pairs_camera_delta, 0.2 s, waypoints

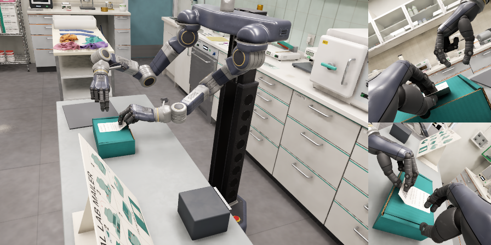R -335 -65 1270, 0 97 23, 19 22 -96, 29, tips 15 27 124, 24 71 125, 6 71 125, -10 40 66, -21 39 59. L -256 -2 1232, -80 53 27, 57 56 60, 0, tips 15 -38 124, 23 -49 124, 6 -50 125, -10 -43 56, -22 -42 51. Base. Camera 1519, 7 -89 -46

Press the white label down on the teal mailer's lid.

R: position x=-1 y=+9 z=-22 rotation rx=+8.9 ry=+1.5 rz=+2.9 grip=-1 thumb thumb_x=+0 thumb_y=+0 thumb_z=+1 index index_x=+0 index_y=-5 index_z=+0 middle middle_x=+0 middle_y=-5 middle_z=+0 ring ring_x=+0 ring_y=+0 ring_z=+1 little little_x=+0 little_y=+0 little_z=+0 | L: position x=+0 y=+1 z=+0 thumb thumb_x=+0 thumb_y=-9 thumb_z=-3 index index_x=-1 index_y=+4 index_z=-2 middle middle_x=+0 middle_y=+3 middle_z=-2 ring ring_x=-1 ring_y=+0 ring_z=+0 little little_x=+0 little_y=+0 little_z=+0 | base forward=+0 left=+0 turn_left=+0.0
